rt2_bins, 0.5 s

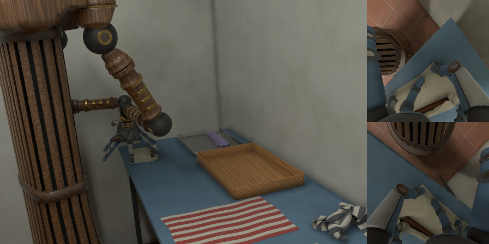R 377 167 18, 0 0 -100, 48 88 0, 30, tips 0 -23 178, 146 0 157, 0 26 179, -145 0 159. L 463 322 18, 0 0 -100, 37 93 0, 29, tips 0 24 178, 146 0 157, 0 -25 179, -146 0 158. Base. Camera -579 -1548 725, 59 76 -26, 77 -63 -8

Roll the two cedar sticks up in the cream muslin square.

0 129 130 128 128 128 128 229 128 134 129 128 128 128 128 128 128 128 128 128 127 126 128 128 128 128 230 128 122 129 128 128 128 128 129 128 128 128 128 128 128 128
